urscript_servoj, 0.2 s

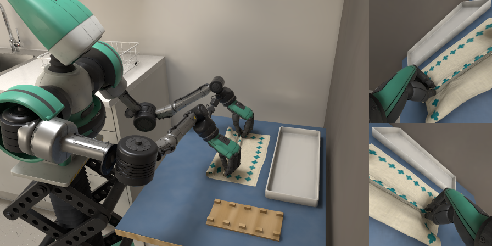R joints 88 9 -94 87 41 -84 94, 541 74 17, 0 0 -100, 98 -18 0, 0, tips 15 38 126, 22 50 126, 4 48 126, -12 46 122, -28 49 109. L joints 30 18 5 100 25 -84 -10, 577 298 16, 0 0 -100, -98 18 0, 0, tips 15 -38 125, 21 -51 126, 3 -48 126, -12 -47 122, -28 -49 109. Torso joints 205. Base. Camera 605 -842 705, -19 85 -49, 98 19 -6
servoj([1.5302, 0.1518, -1.6425, 1.5137, 0.7129, -1.4734, 1.6373]) # right
rq_move(255) # right
set_thumb([0.015, 0.038, 0.126]) # right
set_index([0.022, 0.050, 0.126]) # right
set_middle([0.004, 0.048, 0.126]) # right
set_ring([-0.012, 0.046, 0.122]) # right
set_little([-0.028, 0.049, 0.109]) # right
servoj([0.5158, 0.3188, 0.0795, 1.7454, 0.4348, -1.4688, -0.1763]) # left
rq_move(255) # left
set_thumb([0.015, -0.038, 0.125]) # left
set_index([0.021, -0.051, 0.126]) # left
set_middle([0.003, -0.048, 0.126]) # left
set_ring([-0.012, -0.047, 0.122]) # left
set_little([-0.028, -0.049, 0.109]) # left
set_torso([0.205])
set_base([0.000, 0.000, 0.0000])

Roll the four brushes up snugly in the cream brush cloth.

servoj([1.5271, 0.1532, -1.6430, 1.5328, 0.7091, -1.4872, 1.6489]) # right
set_thumb([0.016, 0.053, 0.121]) # right
set_index([0.021, 0.042, 0.123]) # right
set_middle([0.005, 0.045, 0.124]) # right
set_little([-0.028, 0.050, 0.109]) # right
servoj([0.4935, 0.3218, 0.0890, 1.7655, 0.4402, -1.4720, -0.1777]) # left
set_thumb([0.016, -0.054, 0.120]) # left
set_index([0.020, -0.042, 0.122]) # left
set_middle([0.004, -0.045, 0.124]) # left
set_base([0.000, 0.000, 0.0001])
